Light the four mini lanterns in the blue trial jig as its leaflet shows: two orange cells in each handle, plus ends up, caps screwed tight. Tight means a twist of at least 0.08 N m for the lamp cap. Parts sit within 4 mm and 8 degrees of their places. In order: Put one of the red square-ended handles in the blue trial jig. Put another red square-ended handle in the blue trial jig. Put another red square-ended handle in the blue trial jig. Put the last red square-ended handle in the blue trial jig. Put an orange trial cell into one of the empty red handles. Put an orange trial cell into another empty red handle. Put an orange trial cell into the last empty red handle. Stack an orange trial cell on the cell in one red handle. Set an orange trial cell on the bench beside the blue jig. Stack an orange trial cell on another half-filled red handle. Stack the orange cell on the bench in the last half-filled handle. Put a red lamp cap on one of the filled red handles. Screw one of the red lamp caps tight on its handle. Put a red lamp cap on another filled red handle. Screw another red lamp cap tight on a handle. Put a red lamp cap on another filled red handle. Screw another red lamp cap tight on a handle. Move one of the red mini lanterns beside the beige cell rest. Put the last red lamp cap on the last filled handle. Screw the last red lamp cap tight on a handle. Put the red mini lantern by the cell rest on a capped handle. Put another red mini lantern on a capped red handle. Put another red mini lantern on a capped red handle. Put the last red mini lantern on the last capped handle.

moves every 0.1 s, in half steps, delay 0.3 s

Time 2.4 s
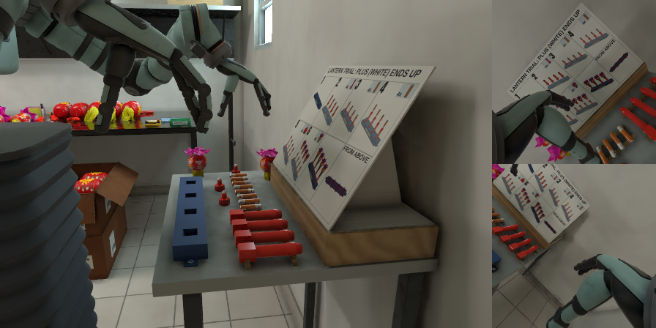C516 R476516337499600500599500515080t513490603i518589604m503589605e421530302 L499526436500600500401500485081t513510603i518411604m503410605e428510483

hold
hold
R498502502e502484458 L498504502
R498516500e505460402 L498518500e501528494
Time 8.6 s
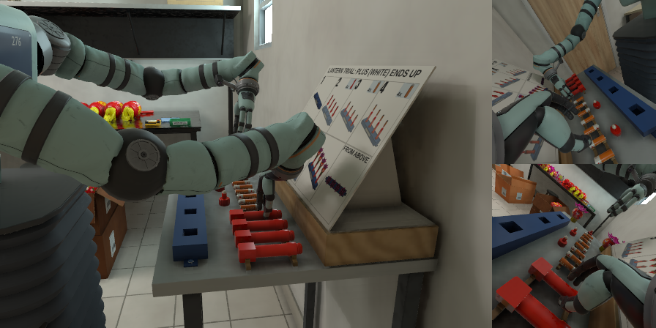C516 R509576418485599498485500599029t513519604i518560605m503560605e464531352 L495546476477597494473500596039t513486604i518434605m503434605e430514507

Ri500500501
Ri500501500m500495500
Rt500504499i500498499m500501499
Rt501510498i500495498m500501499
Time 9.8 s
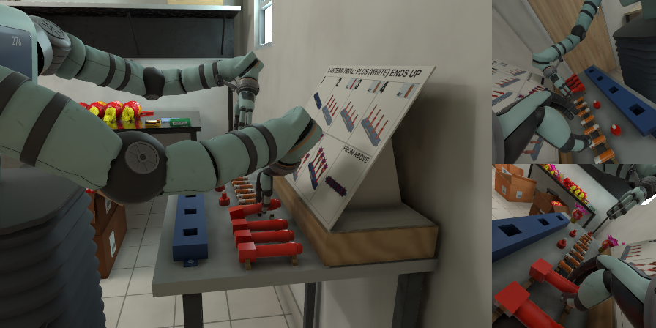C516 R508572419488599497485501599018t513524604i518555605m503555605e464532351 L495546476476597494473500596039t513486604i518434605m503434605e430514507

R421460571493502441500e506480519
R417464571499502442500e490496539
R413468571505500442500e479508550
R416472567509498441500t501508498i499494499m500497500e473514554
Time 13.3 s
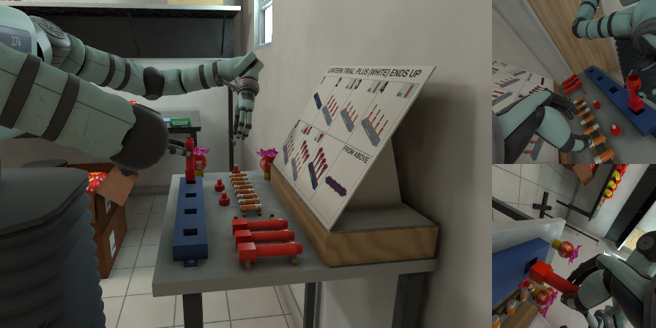C516 R462556464590539521477500597017t512524604i518554605m503554606e461526367 L495546476477597494473500596039t513486604i518434605m503434605e430514507

R498508498
R498506498t501508498
R498506498
hold
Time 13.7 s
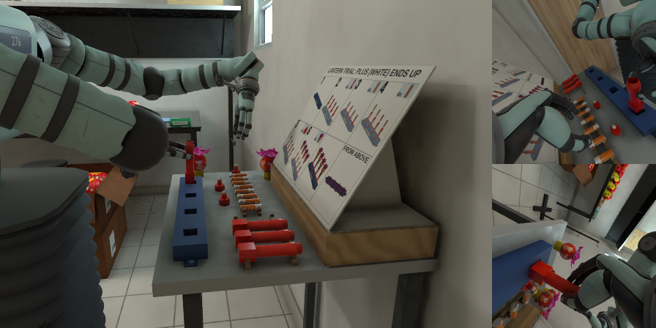C516 R462558464589540521477500597017t512524604i518554605m503554606e461526367 L495546476477597494473500596039t513486604i518434605m503434605e430514507

Rt504507499
hold
hold
R500498496
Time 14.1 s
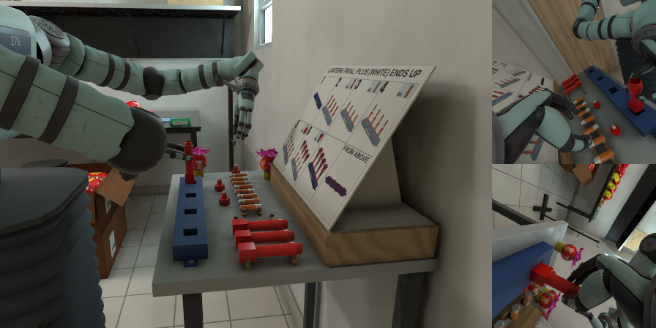C516 R462559464589540521477500597017t510525604i518554605m503555606e460527367 L495546476477597494473500596039t513486604i518434605m503434605e430514507

R500494496
R500492498
R500490498
R498488498
R498490498
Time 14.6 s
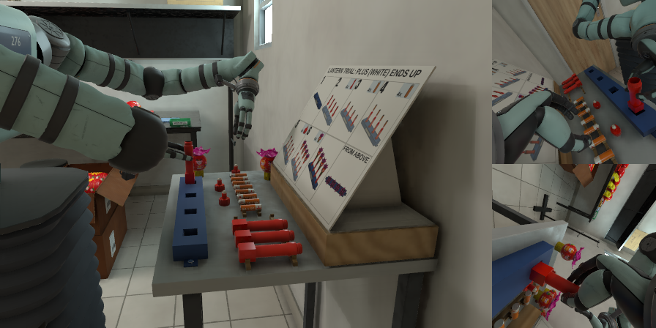C516 R462559464589540521477500597017t512525604i518554605m503554606e461527367 L495546476477597494473500596039t513486604i518434605m503434605e430514507

Re506490503
R498496498
hold
hold
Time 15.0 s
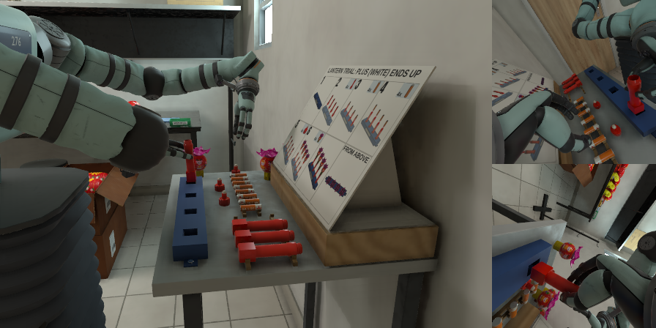C516 R462557464589540521477500597017t513525605i518554605m503554606e461526367 L495546476477597494473500596039t513486604i518434605m503434605e430514507

R498492498
R498490498500498500500
R498492498498496504500
R500494498497496506500
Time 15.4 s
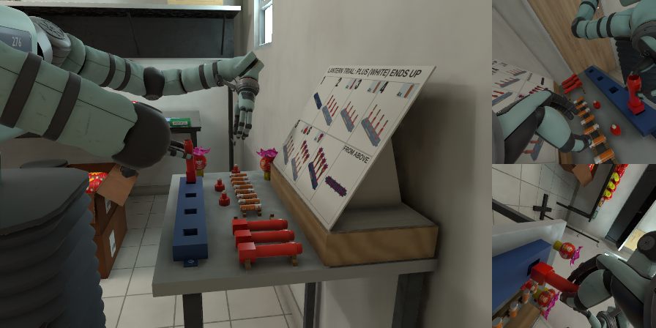C516 R462557464589540521477500597017t513525605i518554605m503554606e461525367 L495546476477597494473500596039t513486604i518434605m503434605e430514507

R500494496497494506500t500507498
R500494498497494506500
hold
hold
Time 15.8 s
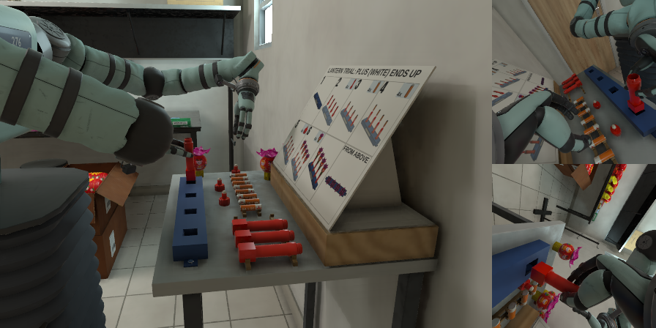C516 R463556464587543523474501597017t513525605i518554605m503554606e463524367 L495546476477597494473500596039t513486604i518434605m503434605e430514507

hold
R498498496500498502500
R498500496502498504500
R500504496
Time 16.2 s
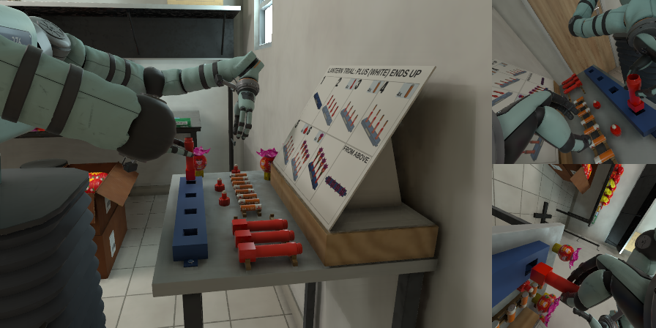C516 R463556464586545524472501596017t513525604i518554605m503554606e464522366 L495546476477597494473500596039t513486604i518434605m503434605e430514507

R500506496
R498508498500498500500
R496508498
R498506498
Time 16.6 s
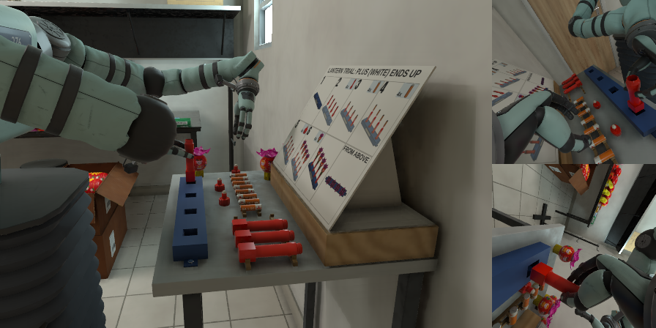C516 R463557464585547525471500596017t513525604i518554605m503554606e464522365 L495546476477597494473500596039t513486604i518434605m503434605e430514507

R498506498
hold
hold
hold
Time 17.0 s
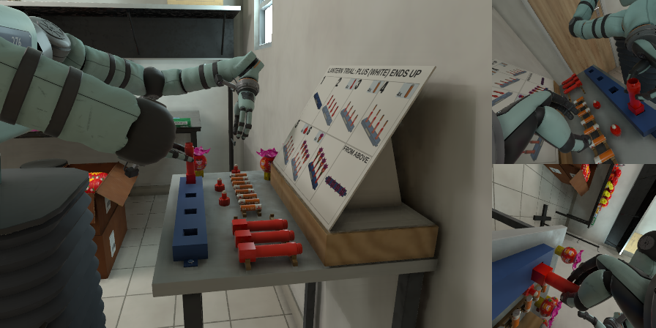C516 R463560464584547526470500596017t513525604i518554605m503554605e464523365 L495546476477597494473500596039t513486604i518434605m503434605e430514507

R500502498500502502500
R500508498
R498510500500502502500
R498510500500502502500
R498506498
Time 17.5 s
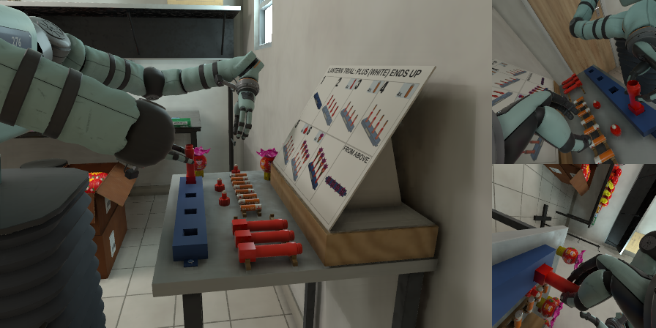C516 R463561464584548525471500596017t513525604i518554605m503554605e463524365 L495546476477597494473500596039t513486604i518434605m503434605e430514507

R498504498t500505498i500496499
Rt500502500i500499500m500499500
Rt500499500i500501500m500501500
Rt500499500i500501500m500502500
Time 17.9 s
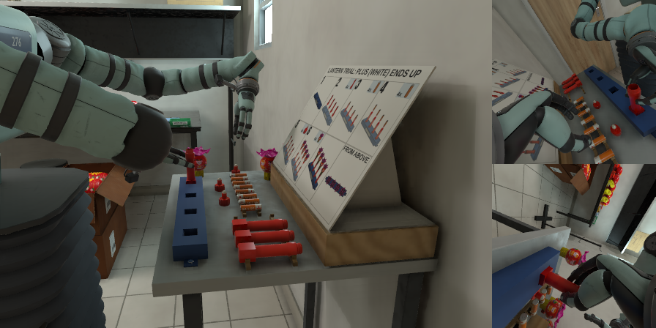C516 R463564464584548524472500596017t513525604i518554605m503554605e462525365 L495546476477597494473500596039t513486604i518434605m503434605e430514507

Rt500498500i500502500m500503500
Rt500498500i500503500m500503500
Rt500496500i500505500m500506500
Rt500496500i500503500
Ri500502500m500503500
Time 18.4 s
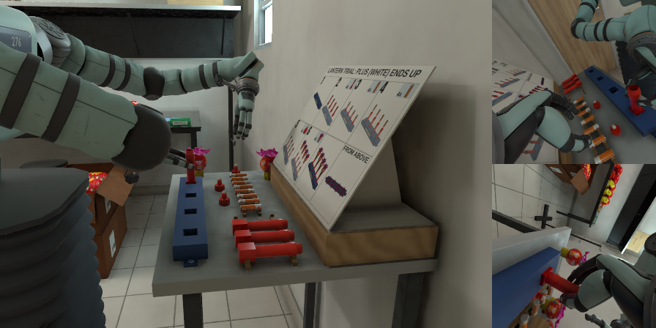C516 R463564464584549524472500596021t513523604i518556605m503556606e462526365 L495546476477597494473500596039t513486604i518434605m503434605e430514507

hold
R496496498
R488488495
R479480490
R472478481495502506500e504494498
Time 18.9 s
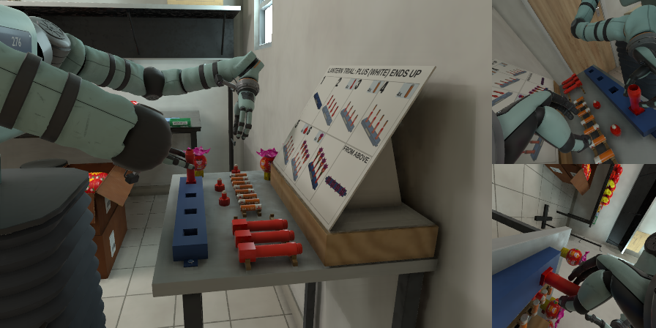C516 R463564464584549524472500596029t513519604i518560605m503561606e462526365 L495546476477597494473500596039t513486604i518434605m503434605e430514507

R468480471491502515500
R480488456485502531500
R499498440480502544500
R535504425480502548500
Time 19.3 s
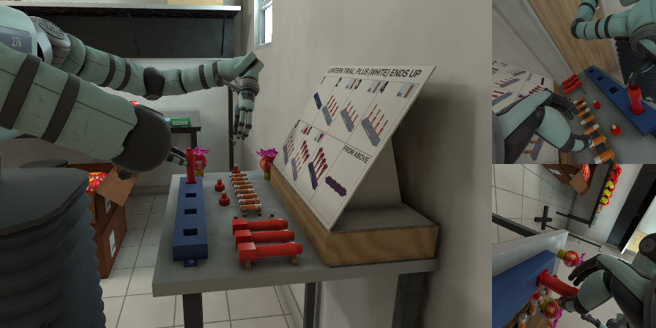C516 R459561462583551523472501596029t513519604i518560605m503561606e463526365 L495546476477597494473500596039t513486604i518434605m503434605e430514507

R566504417482502549500
R584502415486502545500
R594500416490504541500
R595498420492506539500
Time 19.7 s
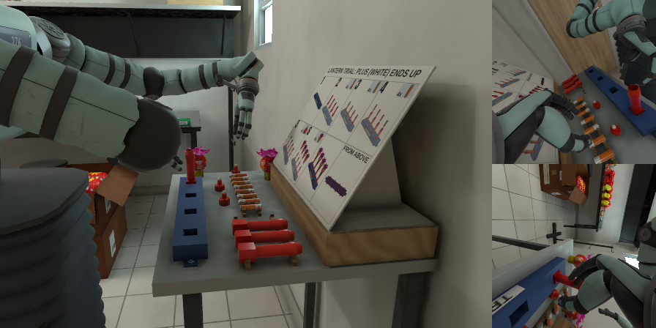C516 R461562447561578513472506596029t513519604i518560605m503561606e471519349 L495546476477597493473500596039t513486604i518434605m503434605e430514507

R593498424492506539500
R591498430495506538500
R588500434495508538500
R590500434495510538500
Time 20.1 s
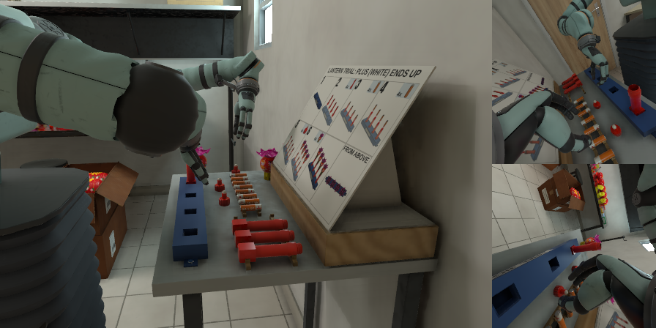C516 R480563429535594505473505596029t513518604i518560605m503561606e477508332 L495546476477597494473500596039t513486604i518434605m503434605e430514507

R588500436497512538500
R577510443499512536500
R565520452497512532500
R539524467498508522500
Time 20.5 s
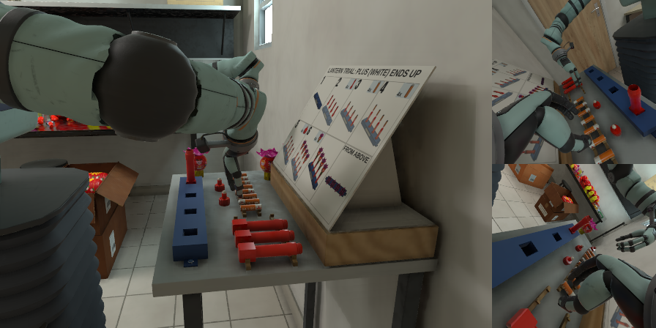C516 R498564416510599500477503597029t513518604i518560605m503561606e477506327 L495546476477597494473500596039t513486604i518434605m503434605e430514507

R514524483499504510500
R503514494
R498502498
hold
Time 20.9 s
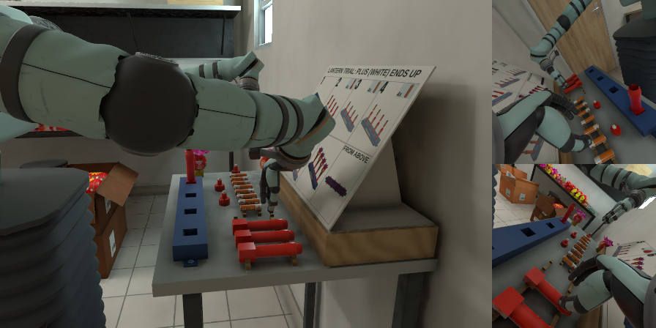C516 R511568406486599499484499599029t513518604i518560605m503561606e476511331 L495546476477597494473500596039t513486604i518434605m503434605e430514507

hold
R496510498
R494522499
R494526499498500500500
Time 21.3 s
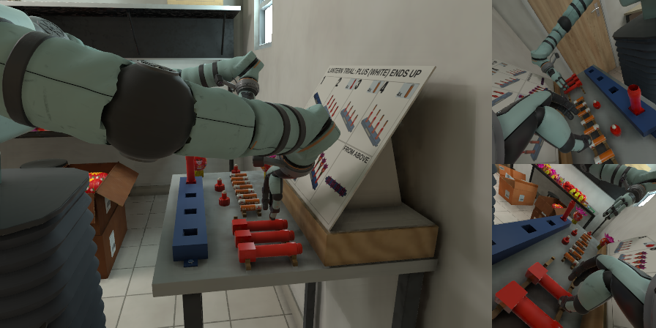C516 R512570406485599498485499599029t513518604i518560605m503561606e476512332 L495546476477597494473500596039t513486604i518434605m503434605e430514507

R494524497t500503500i500498500m500496500
R494516497t500505500i500492500m500494500
R496508500t500505500i500490500m500494500
Rt500505500i500495500m500494500
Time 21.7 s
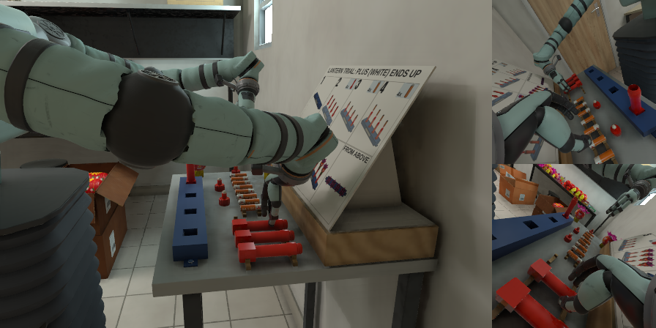C516 R511576406485599497485500599029t513519604i518560605m503561606e475515333 L495546476477597494473500596039t513486604i518434605m503434605e430514507

Rt500499500i500499500
Rt500504499i500498499m500499499
Rt501509497i499495498m500499498
Rt501509498
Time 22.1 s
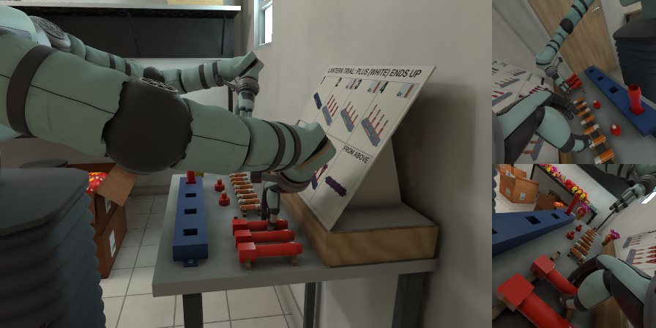C516 R511578406485599497485500599020t513522605i518554606m503555606e474516334 L495546476477597494473500596039t513486604i518434605m503434605e430514507

Rt500509498i500494499m500497499
hold
R496484498
R496468498500500498500
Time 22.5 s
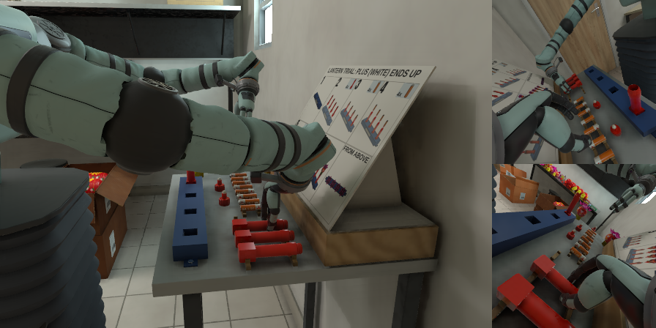C516 R511578406485599497485500599018t513523604i517554605m503554605e474516334 L495546476477597494473500596039t513486604i518434605m503434605e430514507

R487456507499500490500
R474446518498500480500
R459442531495498463500
R446442541494498451500
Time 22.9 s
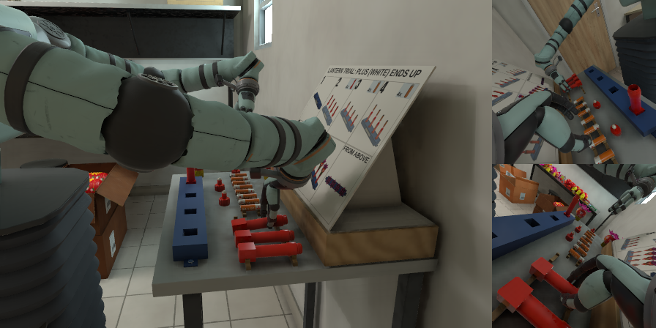C516 R511575406486599497485501599018t513523604i518553606m503554605e475515332 L495546476477597494473500596039t513486604i518434605m503434605e430514507

R438452547498500450500
R434462546500500452500
R430470546502498452500
R427476548505498448500
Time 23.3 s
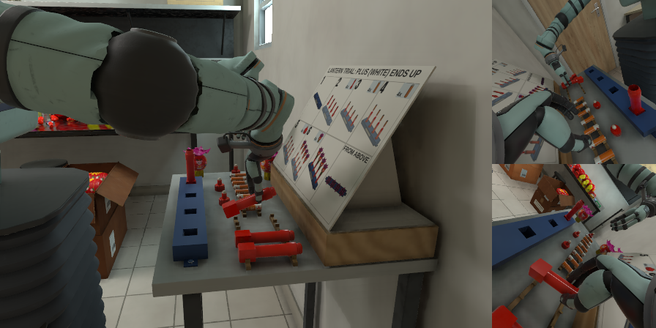C516 R504563412512599494486508599018t512523604i518553606m503554605e477504326 L495545476476597494473500596039t513486604i518434605m503434605e430514507

R423478549509500443500
R419480551511500439500
R421480551514498435500
R427484550516494433500t502508498i499495498
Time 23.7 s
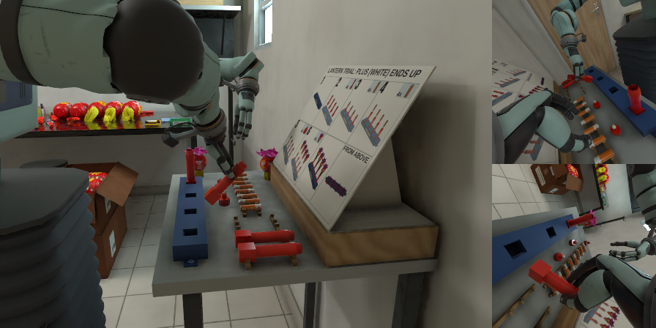C516 R490556423549587496489511599017t512523604i518553606m503554605e479499331 L495546476476597494473500596039t513486604i518434605m503434605e430514507

R436494543516494435500
R447504533515494441500
R464516519510494459500e475536538
R481524508504496478500e486516521
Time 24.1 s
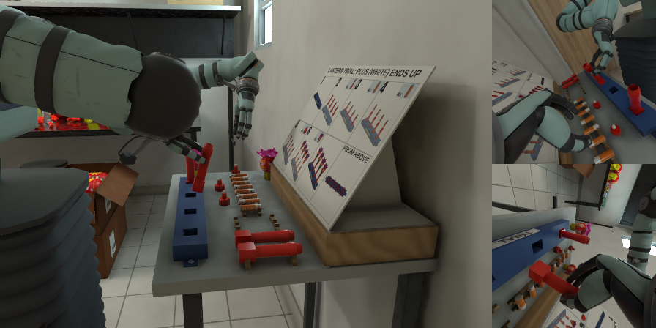C516 R474552435584555505490505599017t512523604i518552605m503554605e475512346 L495546476477597494473500596039t513486604i518434605m503434605e430514507

R494516501
R498504498500500498500
hold
hold
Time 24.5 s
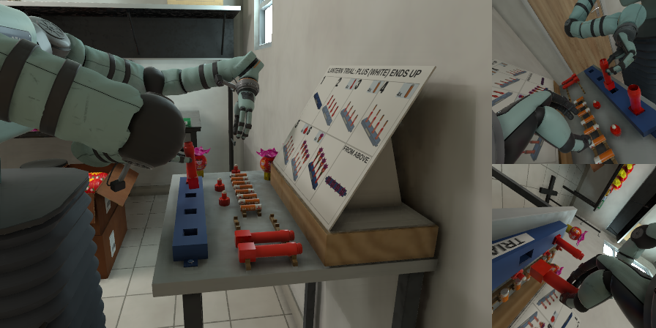C516 R466554441596526512487500599017t513523604i518553605m503553605e469522355 L495546476477597494473500596039t513486604i518434605m503434605e430514507

R498498498498500504500
R498498498495500508500
R498500498495502510500
R496500498495502510500
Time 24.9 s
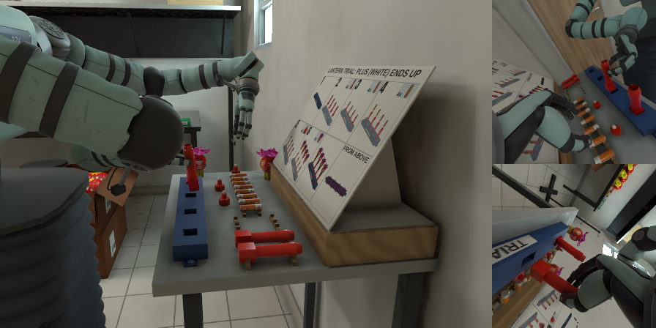C516 R466555441596525513487500599017t513523604i518553605m503553605e468522355 L495546476477597494473500596039t513486604i518434605m503434605e430514507

R496500498495502510500
R498498498495502508500t500508499m501498500
R498498498
R498496498500500502500
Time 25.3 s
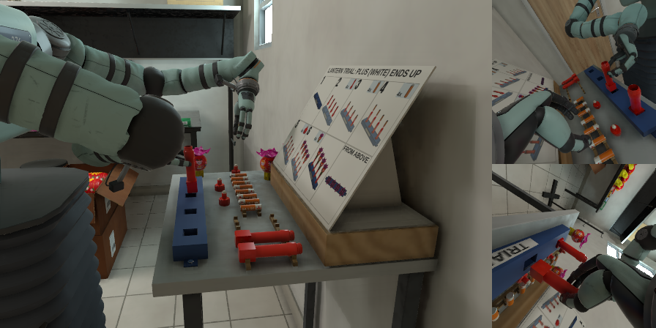C516 R465556441594532511488503599017t513523604i518553605m503553605e469522355 L495546476477597494473500596039t513486604i518434605m503434605e430514507

hold
hold
R496498498502502496500
R496500498504504496500
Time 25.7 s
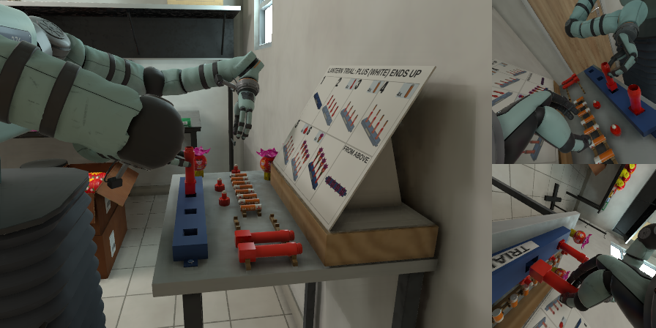C516 R465556441593536509489505599017t513524605i518553605m504554606e469522355 L495546476477597494473500596039t513486604i518434605m503434605e430514507

R496504498504504498500
R496506498502502498500
R498508498
R498508498
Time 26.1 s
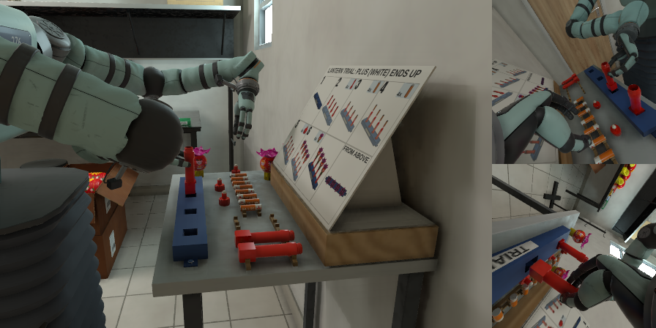C516 R465556441594534508490503599017t513524605i518553605m504554606e468523355 L495546476477597494473500596039t513486604i518434605m503434605e430514507

R498508498
R498506498
hold
hold
